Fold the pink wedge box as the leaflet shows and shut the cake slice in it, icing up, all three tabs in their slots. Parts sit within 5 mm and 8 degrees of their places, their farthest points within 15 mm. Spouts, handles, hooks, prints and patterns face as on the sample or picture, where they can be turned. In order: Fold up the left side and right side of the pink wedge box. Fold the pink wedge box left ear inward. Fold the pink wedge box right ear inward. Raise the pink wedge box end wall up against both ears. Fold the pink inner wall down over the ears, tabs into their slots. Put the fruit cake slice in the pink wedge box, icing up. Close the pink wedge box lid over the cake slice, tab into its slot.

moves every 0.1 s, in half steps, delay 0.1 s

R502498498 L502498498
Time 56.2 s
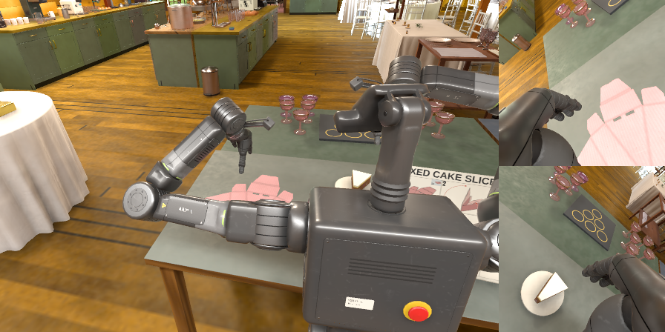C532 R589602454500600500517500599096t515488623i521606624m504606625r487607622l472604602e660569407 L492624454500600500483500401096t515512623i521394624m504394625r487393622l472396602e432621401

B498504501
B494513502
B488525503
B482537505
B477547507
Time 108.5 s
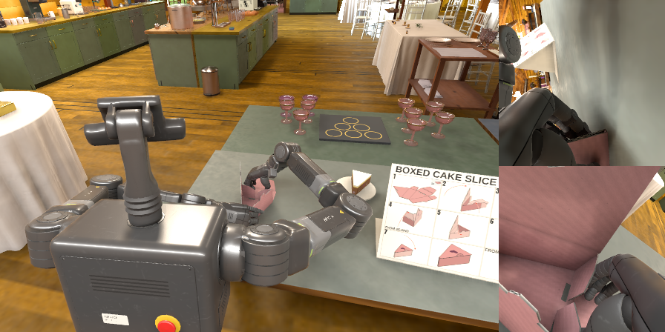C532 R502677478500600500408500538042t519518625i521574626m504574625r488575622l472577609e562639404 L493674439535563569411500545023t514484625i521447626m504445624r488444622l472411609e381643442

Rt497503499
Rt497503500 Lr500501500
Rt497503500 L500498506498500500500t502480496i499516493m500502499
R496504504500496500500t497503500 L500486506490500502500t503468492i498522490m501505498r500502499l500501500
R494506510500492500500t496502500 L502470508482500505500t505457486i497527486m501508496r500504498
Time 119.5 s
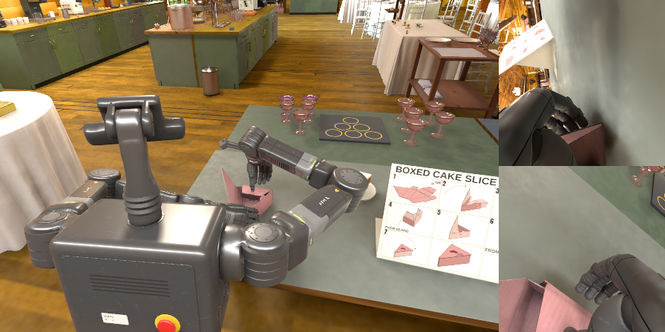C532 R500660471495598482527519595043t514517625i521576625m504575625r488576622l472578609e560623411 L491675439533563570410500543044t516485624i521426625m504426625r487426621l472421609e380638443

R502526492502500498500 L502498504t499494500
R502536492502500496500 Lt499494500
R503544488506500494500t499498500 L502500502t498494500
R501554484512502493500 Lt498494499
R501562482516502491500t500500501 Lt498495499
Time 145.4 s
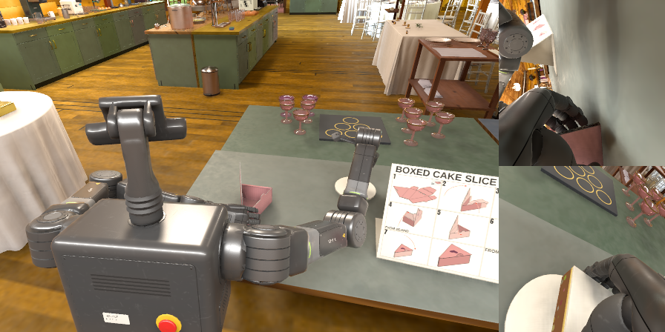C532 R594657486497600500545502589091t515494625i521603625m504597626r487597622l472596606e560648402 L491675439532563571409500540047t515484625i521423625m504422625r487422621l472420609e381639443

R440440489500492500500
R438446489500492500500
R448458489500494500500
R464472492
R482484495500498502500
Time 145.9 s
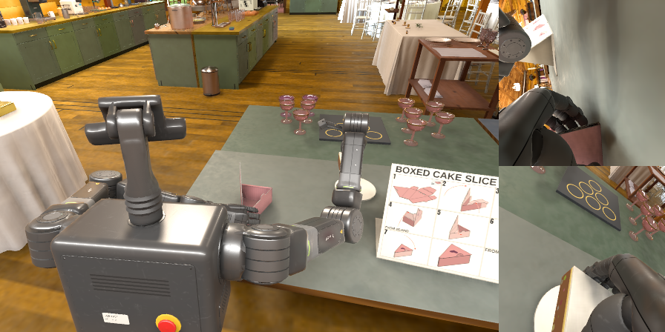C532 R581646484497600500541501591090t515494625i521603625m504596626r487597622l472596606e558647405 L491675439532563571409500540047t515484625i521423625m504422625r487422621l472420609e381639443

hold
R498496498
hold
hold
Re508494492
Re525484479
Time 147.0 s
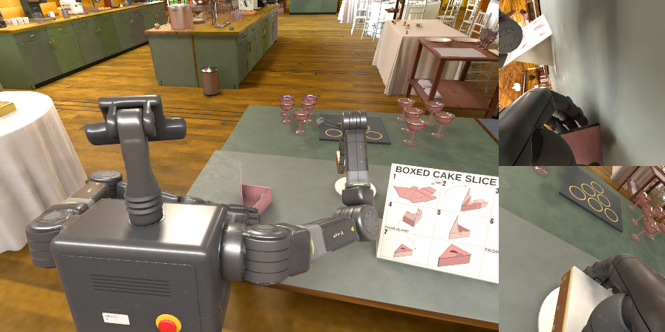C532 R580645484496600499540502592090t515495625i521602625m504596626r487597622l472596606e569639396 L491676439532563571409500540047t515484625i521423625m504422625r487422621l472420609e381639443

Re529460473
Re525460475
Re523460477
Re519460481
Re513470485
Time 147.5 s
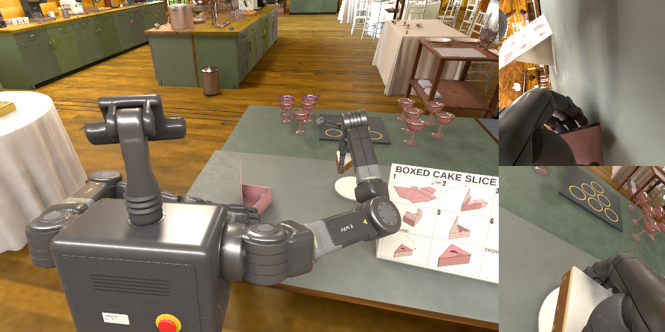C532 R580646484496600499540502592090t515495625i521602625m504596626r487597622l472596606e575629390 L491676439532563571409500540047t515484625i521423625m504422625r487422621l472420609e381639443

hold
hold
hold
hold
R477496487500498498500
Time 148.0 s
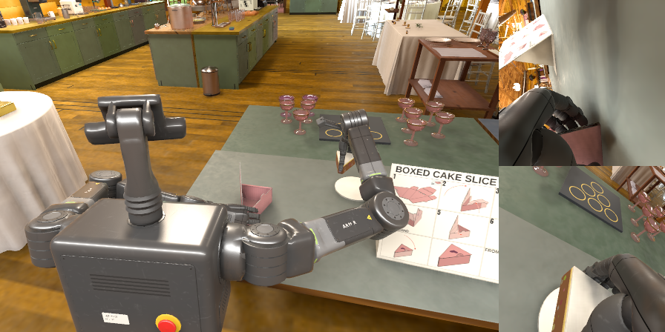C532 R580646484496600500540502592090t515495625i521602625m504596626r487597622l472596606e576627389 L491676439532563571409500540047t515484625i521423625m504422625r487422621l472420609e381639443

R451498474500496498500
R424498460500494500500
R406498453500492500500
R398498447500490500500
R396498447500490500500i499498501r500499500
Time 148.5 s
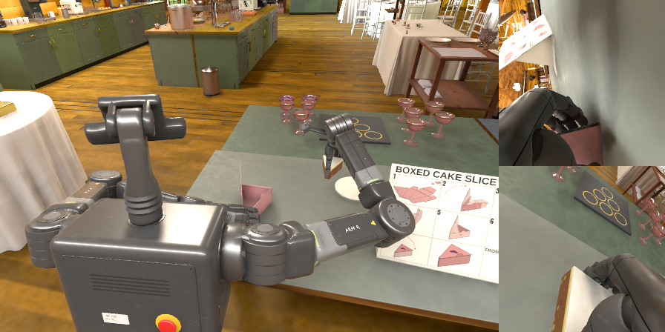C532 R561646475497600500535501594089t515495625i521602625m504596626r487597622l472596606e578629383 L491675439532563571409500540047t515484625i521423625m504422625r487422621l472420609e381639443

R398500449500492502500e504500490
R396500449500492502500
R396500447498490502500
R398498447498490500500
R398498449500492500500
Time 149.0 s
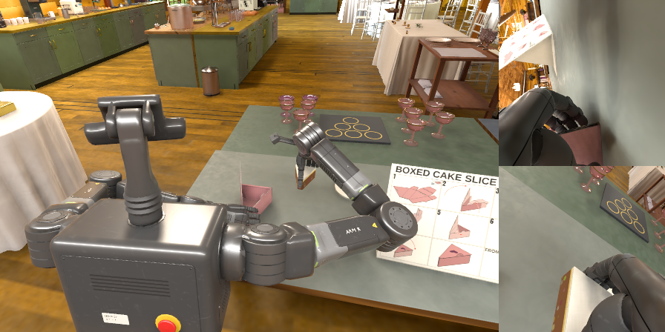C532 R536647462497600499527501596089t515495625i520602625m504596626r488596622l472596606e578630383 L491675439532563571409500540047t515484625i521423625m504422625r487422621l472420609e381639443

R396500451500492500500
R394502457498492500500
R394502467498494500500
R397506483500496502500e454502570
R406508497e459486564
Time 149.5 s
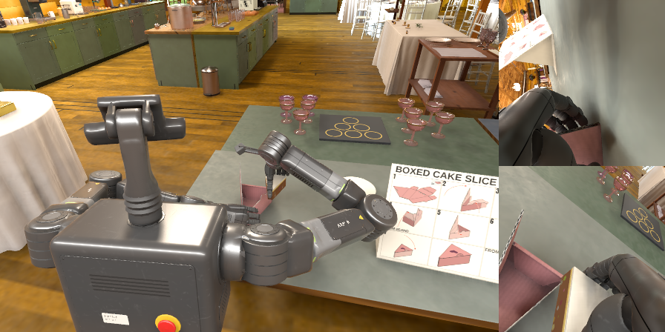C532 R509648453497600499522501597089t515495625i520602625m504595626r488596622l472596606e570632397 L491675439532563571409500540047t515484625i521423625m504422625r487422621l472420609e381639443

R428506506500498500500e465474552
R447504509e474476539
R472500505e487484519
R490498502
hold
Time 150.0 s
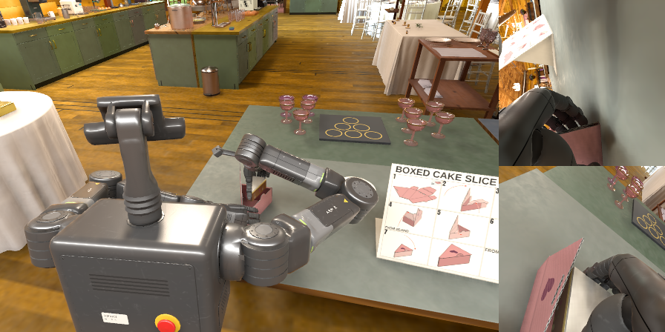C532 R498650454497600499521501598089t515495625i520602625m504595626r488596622l472596606e564628406 L491675439532563571409500540047t515484625i521423625m504422625r487422621l472420609e381639443

R500498498
hold
hold
R494506502
R490518507500498500500t500505501i501498501m500499500
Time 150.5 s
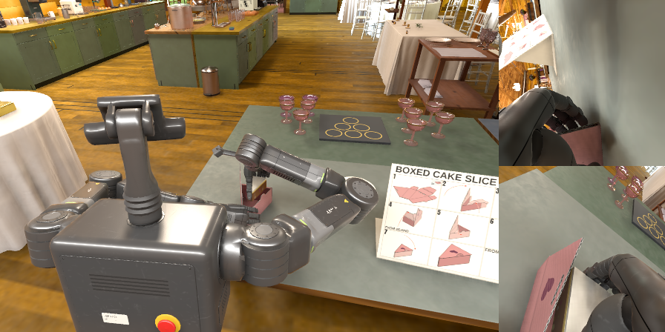C532 R498650455497600499521501598089t515495625i520602625m504595626r488596622l472596606e564628406 L491675439532563571409500540047t515484625i521423625m504422625r487422621l472420609e381639443

R488534509t500504501
R488544507500496500500
R492548504i500499500
R494550500
R498550498
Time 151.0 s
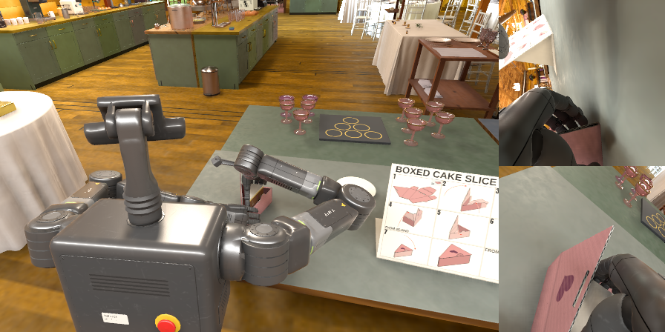C532 R496662457497600499519502598089t515495625i521602625m504597626r488597622l472596606e564634405 L491675439532563571409500540047t515484625i521423625m504422625r487422621l472420609e381639443

R498548498
R498536498t500503501
R498524498
R498516498
R498510500
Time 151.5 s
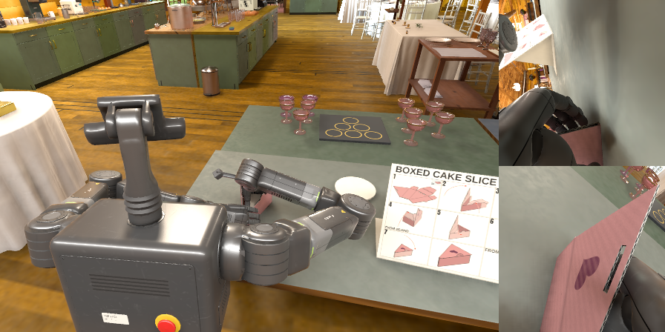C532 R496671456497600499519502598090t515495625i521602625m504597626r487597622l472596606e564639402 L491675439532563571409500540047t515484625i521423625m504422625r487422621l472420609e381639443

R498504500
R498500498
R498500498
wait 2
Rt500502501m500499500
Rt500501500i500499500m500499500
Rt500499500i500501500m500501500r500501500l500501500
Rt500498500i500502500m500502500r500502500l500502499
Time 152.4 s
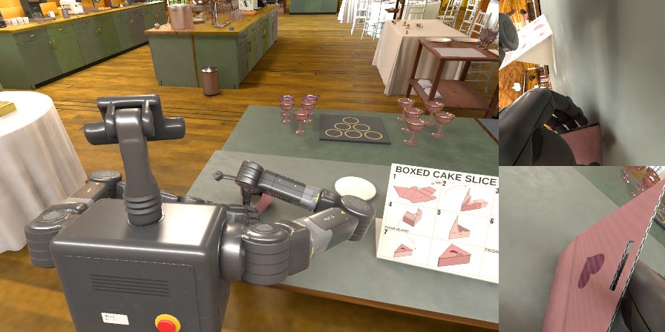C532 R496672457497600499519502598091t515494625i521603625m504597626r487597622l472597606e564639402 L491675439532563571409500540047t515484625i521423625m504422625r487422621l472420609e381639443

Rt500498499i500502499m500503500r500503500l500502499
Rt500499500i500501500m500504500r500503500
Rt500494497i500505497m500512498r500511498l500508495
Rt500493497i500505497m500514497l500509495
Rt500493496i500504497m501514496l500508495
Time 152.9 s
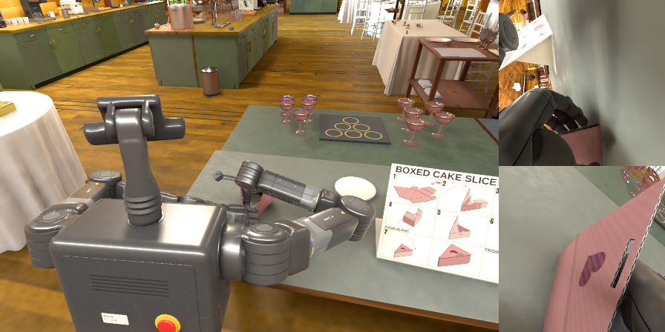C532 R496672456497600499519502598096t515485621i521609622m504606625r487608620l473602603e564640402 L491675439532563571409500540047t515484625i521423625m504422625r487422621l472420609e381639443

Rt500497498i500501499m501510496l499507495
Rt500498498i500499501l498506496
Rt500498498l498504497
Rt500496496i500498501m500503499l498504497
Rt500497498i500499500m499500500l499501499
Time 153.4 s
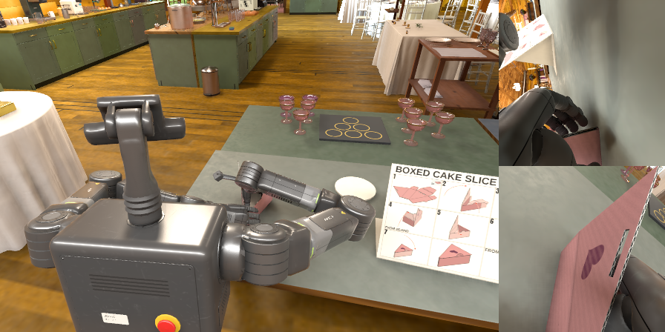C532 R496672457496600499519502598096t515483619i521611622m505613623r487609620l472607600e564640402 L491675439532563571409500540047t515484625i521423625m504422625r487422621l472420609e381639443

R498498498t500499501m499498501l500501499
Rm500497501l500501499
Ri500501500
Rt501501500m500499500r500499501l499501499
Rt500505501i500498500m500499500r500496502l499499501
Rt500506502i500497501m500498500
